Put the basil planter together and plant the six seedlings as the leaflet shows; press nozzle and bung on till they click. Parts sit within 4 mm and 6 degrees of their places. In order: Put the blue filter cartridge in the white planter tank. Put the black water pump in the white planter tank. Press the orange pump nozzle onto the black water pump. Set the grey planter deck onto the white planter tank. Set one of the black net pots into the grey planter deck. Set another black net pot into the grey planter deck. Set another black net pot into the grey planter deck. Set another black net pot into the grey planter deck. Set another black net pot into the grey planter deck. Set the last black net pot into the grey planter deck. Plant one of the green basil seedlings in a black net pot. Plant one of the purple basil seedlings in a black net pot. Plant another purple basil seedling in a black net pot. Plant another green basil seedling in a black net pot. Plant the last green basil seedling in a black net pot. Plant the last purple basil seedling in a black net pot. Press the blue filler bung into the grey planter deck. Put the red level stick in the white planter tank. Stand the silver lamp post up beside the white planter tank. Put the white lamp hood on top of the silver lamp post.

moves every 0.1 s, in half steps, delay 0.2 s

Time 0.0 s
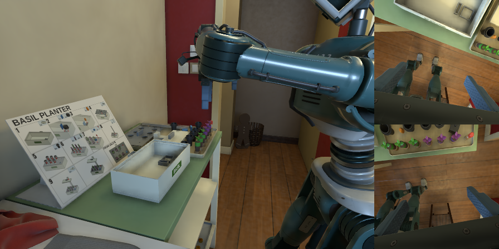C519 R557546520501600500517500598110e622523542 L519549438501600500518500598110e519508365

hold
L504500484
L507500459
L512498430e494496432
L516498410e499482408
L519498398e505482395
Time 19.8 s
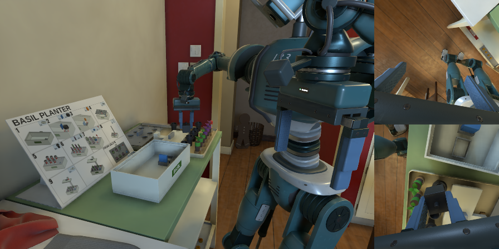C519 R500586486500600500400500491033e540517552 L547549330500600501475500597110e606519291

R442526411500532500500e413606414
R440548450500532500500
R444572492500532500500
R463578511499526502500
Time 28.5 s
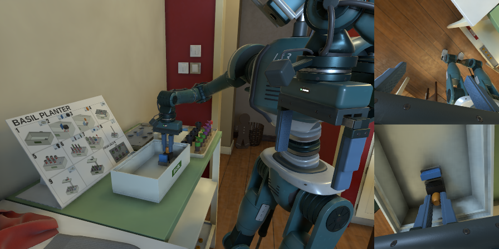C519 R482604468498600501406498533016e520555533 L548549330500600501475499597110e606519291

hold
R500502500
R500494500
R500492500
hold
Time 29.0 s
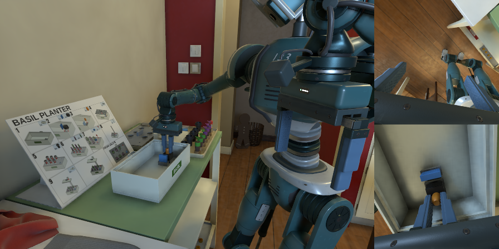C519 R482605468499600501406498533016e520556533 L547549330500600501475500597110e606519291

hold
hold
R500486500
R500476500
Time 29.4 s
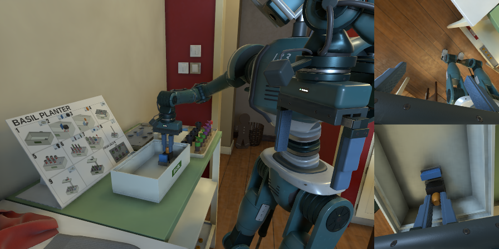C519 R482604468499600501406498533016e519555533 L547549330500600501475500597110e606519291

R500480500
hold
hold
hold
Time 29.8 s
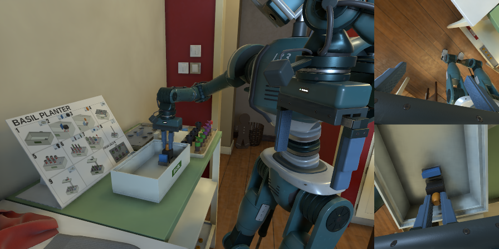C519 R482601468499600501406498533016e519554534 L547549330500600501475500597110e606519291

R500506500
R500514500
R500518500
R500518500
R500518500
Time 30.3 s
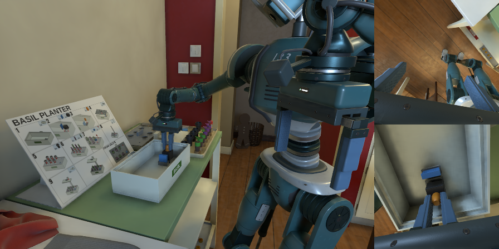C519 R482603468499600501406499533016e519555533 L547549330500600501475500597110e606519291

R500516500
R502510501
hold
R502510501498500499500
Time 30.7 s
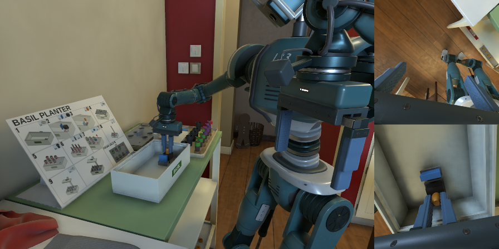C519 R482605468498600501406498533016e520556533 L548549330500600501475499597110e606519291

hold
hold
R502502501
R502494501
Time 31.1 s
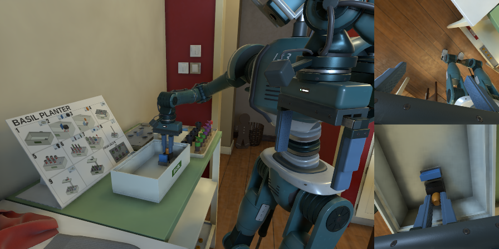C519 R482605468498600500406498533016e520555534 L548549330500600501475499597110e606519291

R500492500
hold
hold
hold
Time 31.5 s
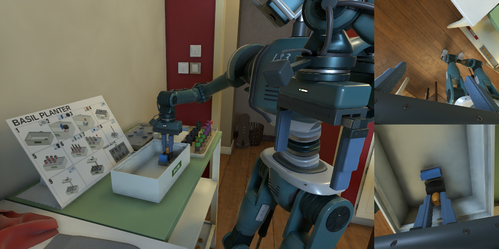C519 R482604468499600500406499533016e520555534 L547549330500600501475500597110e606519291

R500502500
R500506500
hold
R500504500500500500511
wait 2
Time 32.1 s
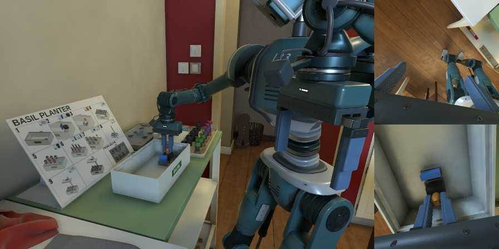C519 R482605468499600500406499533016e520555534 L547549330500600501475500597110e606519291

hold
hold
hold
R500478500500502500500
R500456500500508500500
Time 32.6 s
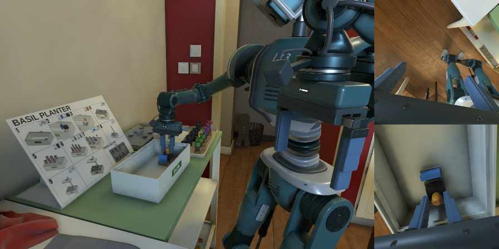C519 R482605468499600500406499533027e520555534 L547549330500600501475500597110e606519291

R497452505500520500500
R491460513500530500500
R487468522500536500500
R483474530498538499500
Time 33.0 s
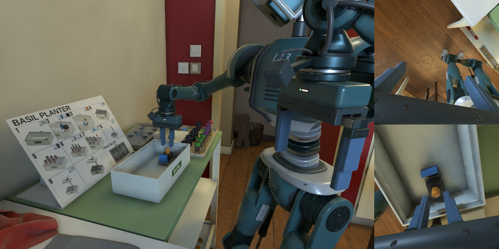C519 R482597469499600501409499542027e519554534 L547549330500600501475500597110e606519291

R481480533498538499500
R480484535500538500500
R480488535500538500500
R480490535500538500500
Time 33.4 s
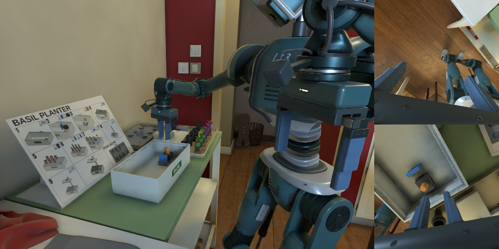C519 R478592476499600500425499566027e520550537 L547549330500600501475500597110e606519291

R480492537500538500500
R480494537500538500500
R480494537500538500500
R478494536500538500500
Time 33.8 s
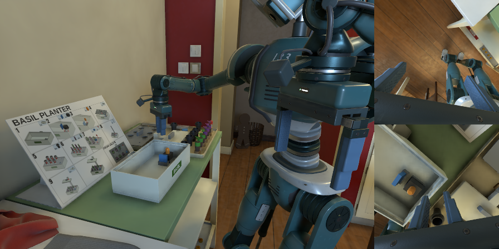C519 R474590483499600500446499584027e522547539 L547549330500600501475500597110e606519291

R478496536500538500500
R480498537500538500500
R480498537500538500500
R480498537500536500500
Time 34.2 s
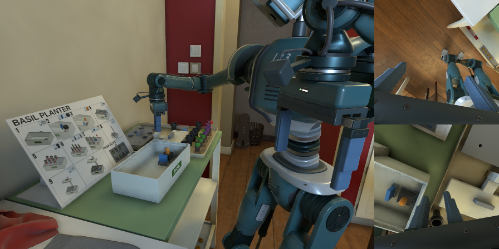C519 R469589491499600500472499596027e524545541 L547549330500600501475500597110e606519291

R479498539500536500500
R479498539500538500500
R479498539500538500500
R480500537500538500500
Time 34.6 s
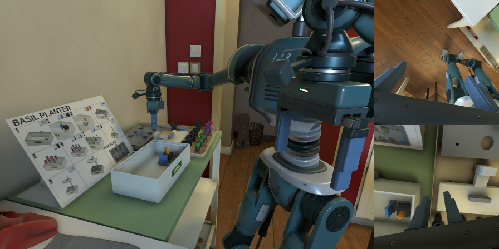C519 R464589499500600500500500600027e525543542 L547549330500600501475500597110e606519291

R480500537499538502500
R480500537499538502500
R479500539500538500500
R478502536500538500500
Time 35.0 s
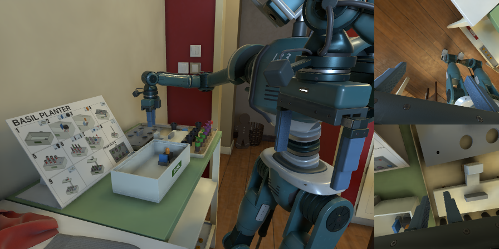C519 R460589507499600500528500596027e526542543 L547549330500600501475500597110e606519291

R478502536500538500500
R480502537500536500500
R480502537500536500500
R480504537500538500500
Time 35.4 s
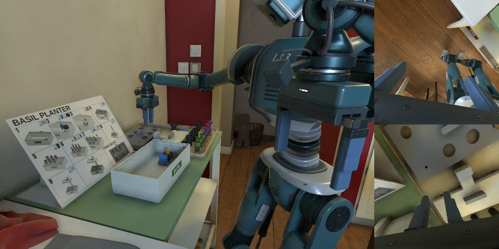C519 R455589515500600500554500584027e525543543 L547549330500600501475500597110e606519291

R480504537500538500500
R480504537500538500500e491498496
R480506537500538500500
R480508537500538500500
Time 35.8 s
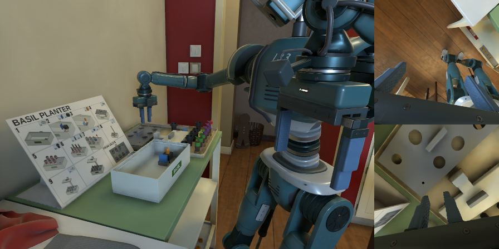C519 R451589522500600499575500566027e523544541 L547549330500600501475500597110e606519291

R480510537500538500500
R480510537500538500500
R480512535500538500500
R480516535500538500500
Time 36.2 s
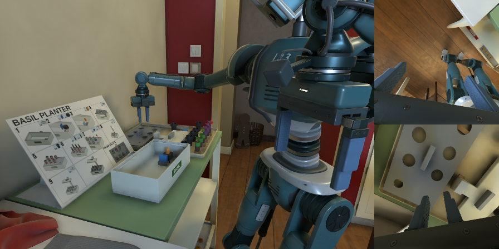C519 R445591531500600499592500539027e520545539 L547549330500600501475500597110e606519291

R481518533502536501500
R482520531500538500500
R485524530500538500500
R484528528500538500500
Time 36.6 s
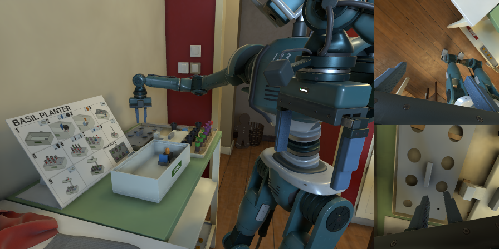C519 R442595538500600499599500515027e517546537 L547549330500600501475500597110e606519291

R487534522503538499500
R490536515503536499500
R495532511500530500500
R497524505500522500500
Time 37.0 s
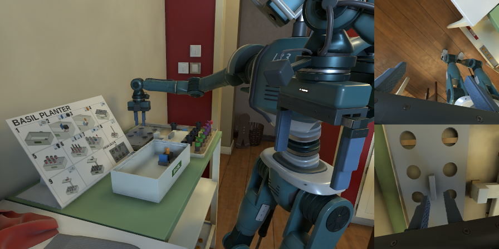C519 R438601543501600499599499487027e513547533 L547549330500600501475500597110e606519291

hold
R500504500
hold
hold
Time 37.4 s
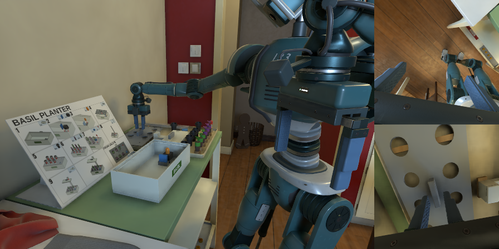C519 R438605544501600499596499474027e512549530 L547549330500600501475500597110e606519291

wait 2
R502500501
hold
R502500501499502502500
hold
R500500500500500500500
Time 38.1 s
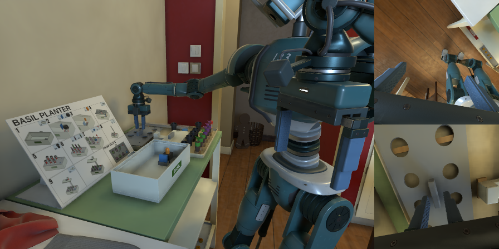C519 R438605544500600499597499474027e512549531 L547549330500600501475500597110e606519291

hold
R498510499
R496526500503498499500
R495536502
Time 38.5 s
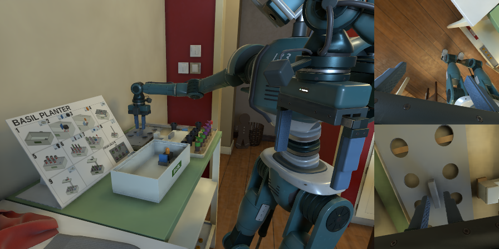C519 R438605544500600499596500474027e512549531 L547549330500600501475500597110e606519291

R497534501
R500524500
hold
hold
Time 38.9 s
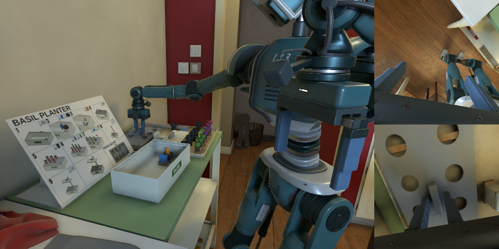C519 R437611544500600500597500474027e511551528 L547549330500600501475500597110e606519291

R500500500500500500473
hold
hold
hold
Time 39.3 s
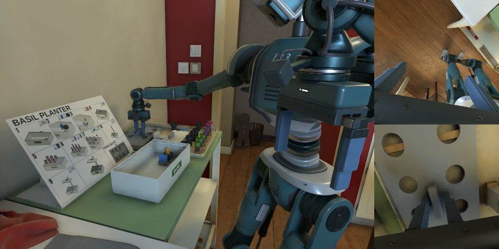C519 R437613544500600500597500474023e511551528 L547549330500600501475500597110e606519291

hold
hold
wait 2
R500476500500496500500
R500454500500492500500
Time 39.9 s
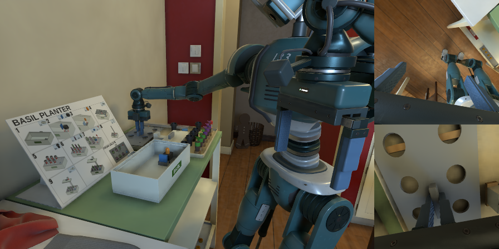C519 R437613544500600500597500474012e511551528 L547549330500600501475500597110e606519291

R504438500500480500500
R511436496500470500500
R521438493500464500500
R531444491498462499500e537476538
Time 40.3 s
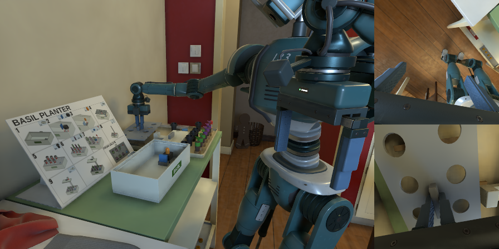C519 R438603544500600501599500485012e512549531 L547549330500600501475500597110e606519291

R540450486498462499500e543470544
R546460483500462500500e548474542
R551470483500462500500e551470541
R555474483498464499500
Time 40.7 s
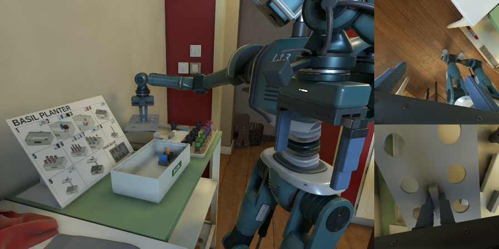C519 R446592542500600501599500513012e519544539 L547549330500600501475500597110e606519291

R558480482498464499500
R559484480500462500500
R560490478500462500500
R558492477500462500500
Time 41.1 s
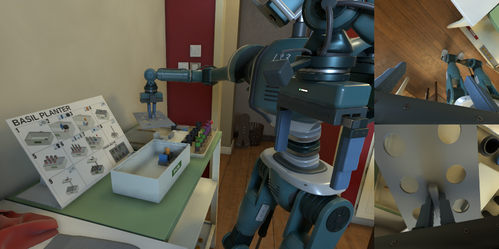C519 R458588538500600501592500540012e531535548 L547549330500600501475500597110e606519291

R559496476498462499500
R559498476498462499500
R558498473500462500500
R554498467500462500500
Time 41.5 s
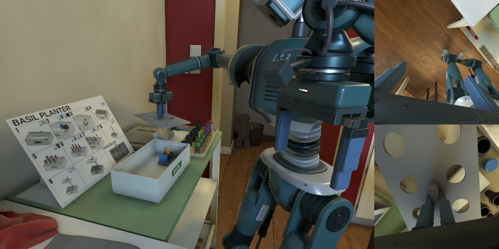C519 R471587533500600501577499564012e540513551 L547549330500600501475500597110e606519291

R551498460500462500500
R546498456499464497500
R538498450499464497500
R531500446500464500500
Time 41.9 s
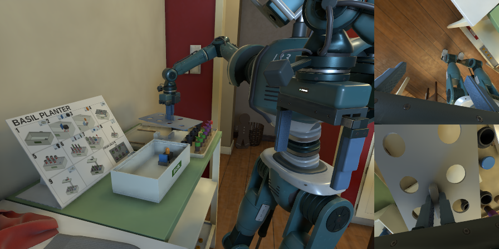C519 R483587526500600501555500583012e545499550 L547549330500600500475500597110e606519291

R524500443500462500500
R517498439500462500500
R510498436500464500500
R503500435498462499500
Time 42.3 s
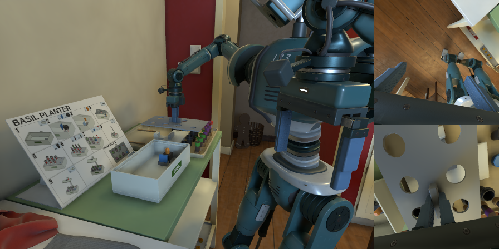C519 R489587513500600501527499596012e545499550 L547549330500600501475500597110e606519291

R499500435498462499500
R496500436498464499500
R492500436500464500500
R489500437500464500500
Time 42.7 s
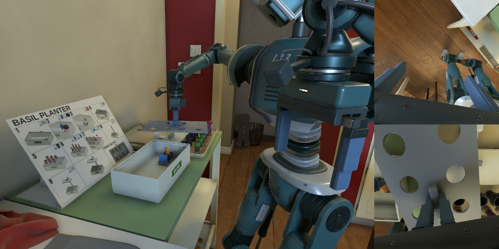C519 R490587501500600500502500600012e541508551 L547549330500600501475500597110e606519291

R486500439500464500500
R484500438500464500500
R483500436500462500500e444578450
R482500437500462500500e443542454
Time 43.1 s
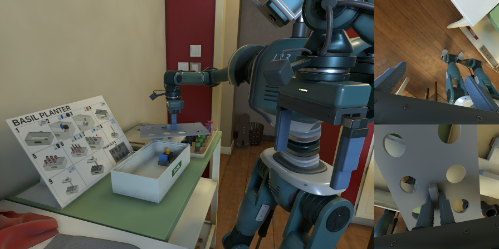C519 R487587487500600500475500597012e533537548 L547549330500600501475500597110e606519291

R481500439500464500500e444518459
R481502439500462500500e444508459
R479502438498462499500e446500460
R479502438498462499500e449498459
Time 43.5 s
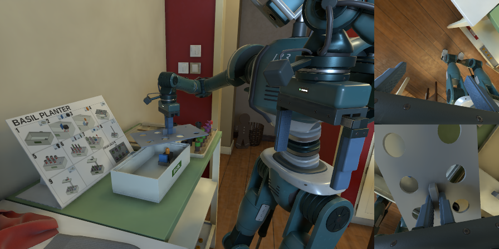C519 R483587474500600501449499586012e521549538 L547549330500600500475500597110e606519291

R481502439499464502500e452500456
R482502437499464502500e452494456
R481504439500462500500
R481506439500462500500
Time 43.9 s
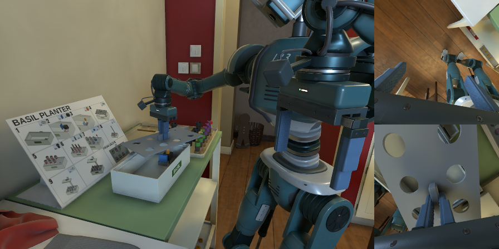C519 R479588461500600501427499568012e510550529 L547549330500600500475500597110e606519291

R481510439500464500500
R483512445500464500500
R487516458499470502500
R493518474497480501500
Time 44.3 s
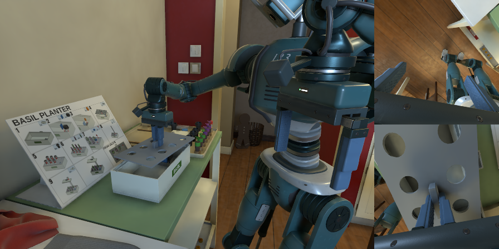C519 R475590448500600501411500545012e501551517 L547549330500600500475500597110e606519291

R496512489498490499500
R498504495500496500500
hold
R500498500
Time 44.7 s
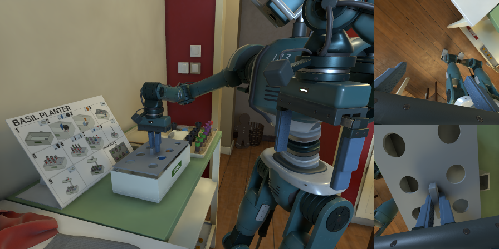C519 R473593443500600500406500533012e499553512 L547549330500600501475500597110e606519291

hold
R499506502
R499516502
R500520500
R500516500500498500500
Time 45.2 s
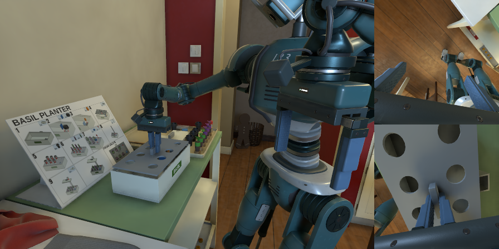C519 R473593443500600500405500533012e499553512 L547549330500600501475500597110e606519291

R500510500
hold
hold
R500500500500500500511
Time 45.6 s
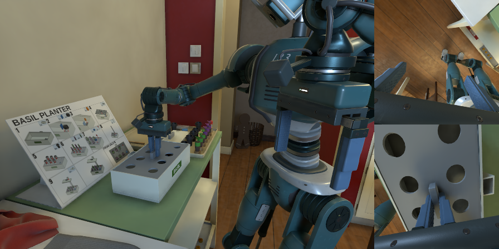C519 R473597443500600500405500532012e500554512 L547549330500600501475500597110e606519291

hold
hold
hold
hold
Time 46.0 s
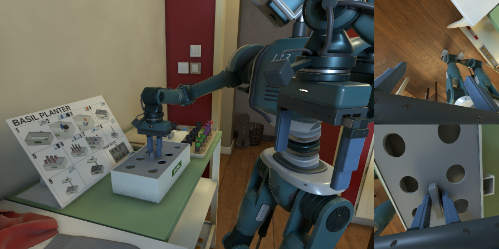C519 R473597443500600500405500532023e500554512 L547549330500600501475500597110e606519291

hold
R502476501
R504454504
R518454531
R535472564
R546486588
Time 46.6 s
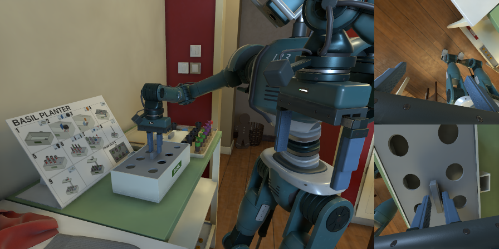C519 R473592443500600500405499532023e499552512 L547549330500600501475500597110e606519291

R551494595501502498526
R551498595
R551502595
R553506596500500500500
